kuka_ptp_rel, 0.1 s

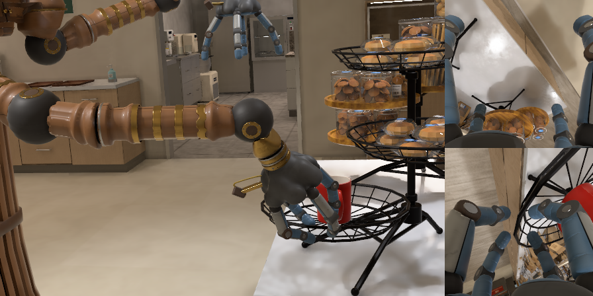R joints 40 75 -79 51 90 -62 -37, 969 -353 1017, 39 36 -85, 63 56 53, 46, tips 0 -31 179, 34 0 179, 0 34 179, -34 0 179. L joints 48 106 -77 92 -73 100 -126, 711 258 1339, 3 -2 -100, -99 -11 -2, 195, tips 0 110 179, 110 0 179, 0 -110 179, -110 0 179. Torso joints 417. Camera 1056 -1548 1446, -22 95 -21, 97 21 -6

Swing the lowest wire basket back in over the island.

R: GRIP(38.7)
R: SET_thumb({thumb_x 0.0, thumb_y 2.2, thumb_z 0.0})
R: SET_index({index_x -1.1, index_y 0.0, index_z 0.0})
R: SET_middle({middle_x 0.0, middle_y -1.2, middle_z 0.0})
R: SET_ring({ring_x 1.2, ring_y 0.0, ring_z 0.0})
